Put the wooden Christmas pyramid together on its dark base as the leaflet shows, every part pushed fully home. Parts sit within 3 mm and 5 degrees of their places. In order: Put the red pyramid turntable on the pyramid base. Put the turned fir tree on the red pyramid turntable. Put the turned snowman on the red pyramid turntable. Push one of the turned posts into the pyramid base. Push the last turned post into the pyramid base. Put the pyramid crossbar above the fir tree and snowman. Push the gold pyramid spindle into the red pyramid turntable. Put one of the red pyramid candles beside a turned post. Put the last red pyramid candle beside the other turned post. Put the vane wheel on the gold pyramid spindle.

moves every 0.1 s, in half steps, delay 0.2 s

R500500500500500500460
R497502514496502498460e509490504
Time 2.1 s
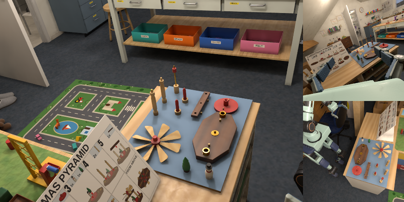C536 R564629342436506576577508564138e613547331

R492502538493504496460e515474514
R487508565487506494460e502462532
R484518586482510491460e484456546
R480524597478512491460
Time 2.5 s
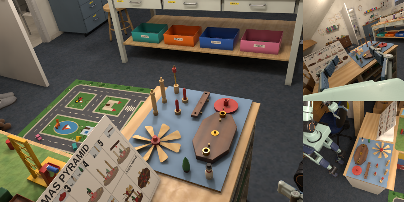C536 R563629348437510577578509562106e614545332

R481524596478512491460
R483526597479512489470
R483528597480512490500
R485528597480512490500
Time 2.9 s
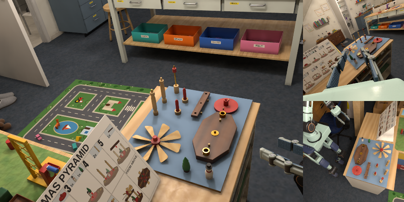C536 R559635369445527579584513553048e610535343

R485528597479510489500
R486528596478510491500
R487530597479512492500
R487530597480512490500
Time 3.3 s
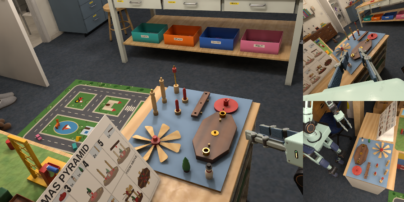C536 R556641391455543578589514544040e606528356

R489528597480510490500
R491528598480510490500
R492530597479510492500
R494530597479510492500
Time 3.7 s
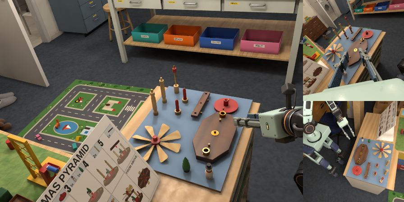C536 R554648413465557574593513534040e602524369

R495530598480510490500
R496530597480510490500
R496530597479510492500
R496530597479510492500
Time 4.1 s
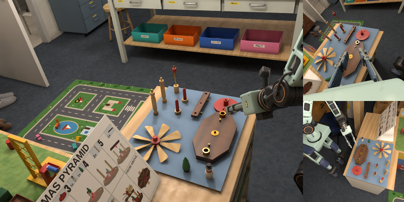C536 R553655434476571567597511524040e598522382

R498532597479510492500
R498532597481510493500
R501532597482510491500
R502532595480510490500
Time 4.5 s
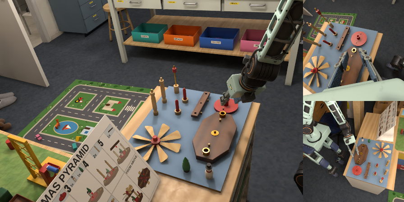C536 R553662456486582556599507514040e593524395

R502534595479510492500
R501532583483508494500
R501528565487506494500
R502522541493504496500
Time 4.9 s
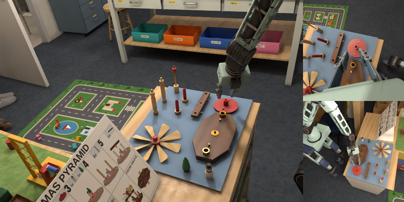C536 R553670477496590544600502505040e588529415

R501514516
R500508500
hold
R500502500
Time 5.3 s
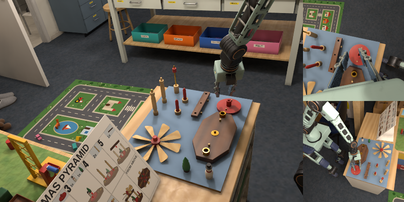C536 R553674484499592540600500503040e588533429

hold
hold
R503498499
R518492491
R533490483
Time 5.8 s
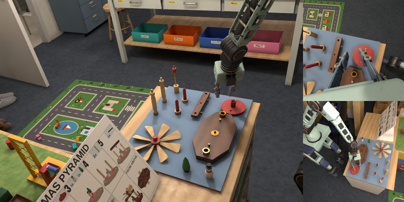C536 R553675484499592540600500503040e587534428

R542500479497502501500
R538514481
R523516489
R507512495501502498500
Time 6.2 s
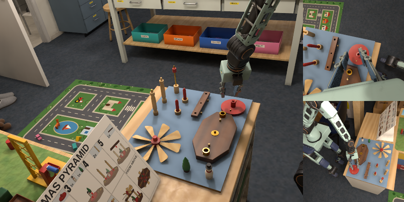C536 R559674481499592540600500502040e589531425

hold
R500504500
R500502500
hold
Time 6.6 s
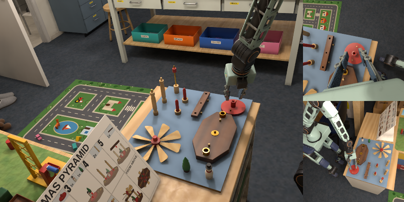C536 R562676479500592539600500501040e587532423

hold
R501522498
R499544497
R497546496
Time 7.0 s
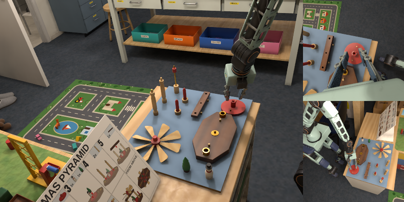C536 R562677479500592540600500501040e587532423

R498532499
R502516501
hold
R500500500
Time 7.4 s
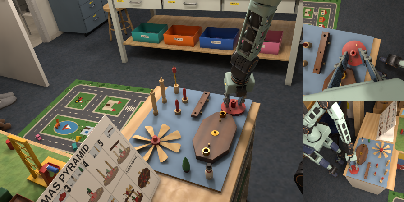C536 R562685479500592539600500501040e577540418

R500500500500500500460
hold
hold
hold
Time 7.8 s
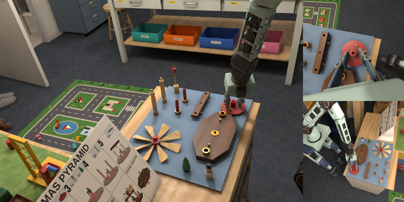C536 R562685479500592539600500501033e576541418

hold
hold
hold
hold
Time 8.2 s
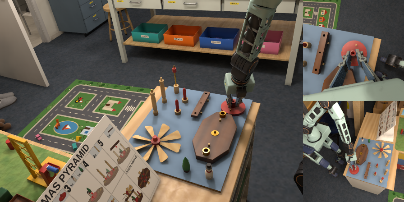C536 R562685479500592539600500501019e576541418

R500488500
R498472499500498500500
R496450491500490500500
R492434485500480500500
R487440478500470500500
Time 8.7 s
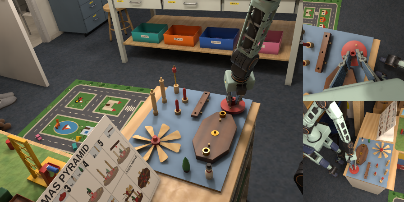C536 R562681479499592540600500503019e579538419

R482460473500466500500
R479474471500464500500
R479480471500462500500
R484488474500468500500
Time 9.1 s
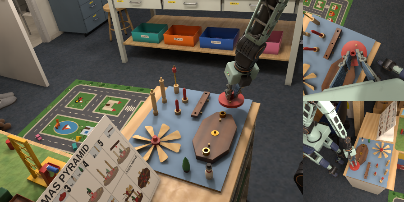C536 R559670473490592538597500526019e591527418

R486494475498472499500e491498460
R488498476499472497500e470510431
R484496474500468500500e466516420
R481494470502464501500e480512441
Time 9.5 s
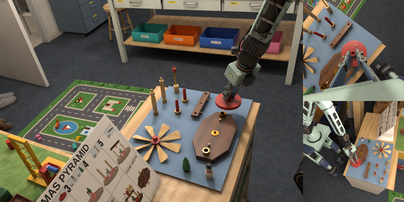C536 R555668467481592534588500548019e592525412

R479494474502462501500e492506467
R480498472500462500500
R479500470500464500500
R479502470500464500500
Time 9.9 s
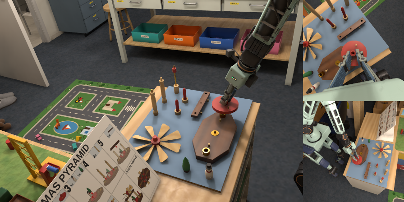C536 R551666461472592528571500571019e587527399

R481504470500462500500
R481504470500462500500
R482504469500462500500
R482506469499462502500
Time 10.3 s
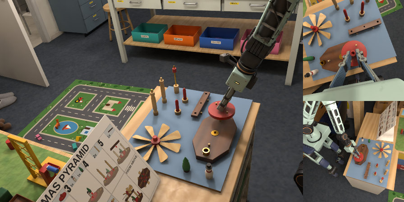C536 R546667455466592519548500588019e586528397

R481508470499462502500
R481508470498464499500
R479510470498462499500
R481514470500464500500
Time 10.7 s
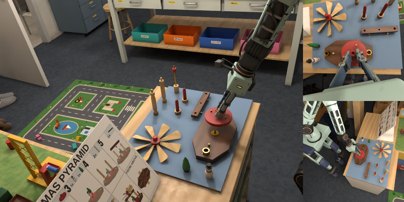C536 R542668448461592508520500598019e584530397

R482518473500466500500
R488520476500472500500
R493516487499486502500
R499510497499496502500
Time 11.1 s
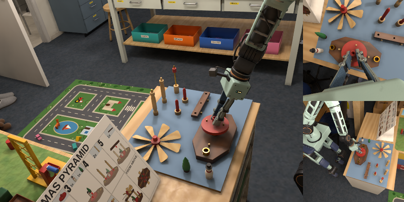C536 R538672442461592497494500600019e581533398

R502506501
hold
hold
hold
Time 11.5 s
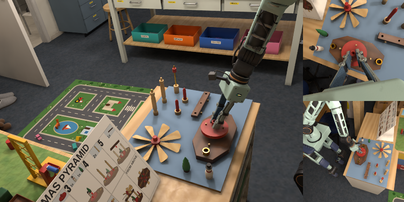C536 R538674441461592495490501599019e578535399

hold
R502504501
R504510502
R502514501
R500514500
R500512500
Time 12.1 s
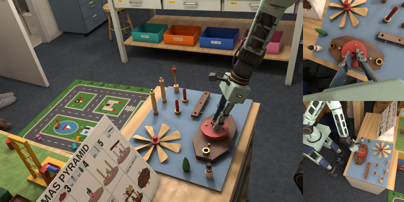C536 R538676441461592495490501599019e577536399

R502510501e489512495
R500510500
R500512500
hold
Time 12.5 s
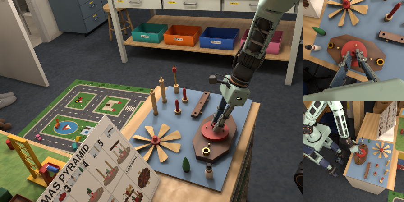C536 R538678441461592495490500599019e575539399

hold
R500502500501500498517
hold
hold
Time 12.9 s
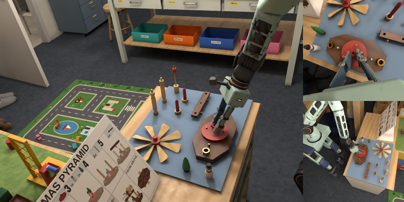C536 R538679441461592496489500599019e574540399

hold
R500500500
hold
hold
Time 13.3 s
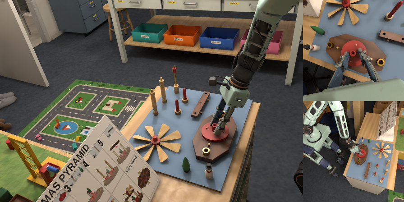C536 R538679441461592496489500599036e574540399

hold
R500480500
R497460496500500500510
R484448479500504500500
R464448460499510502500
R448458438499514502500
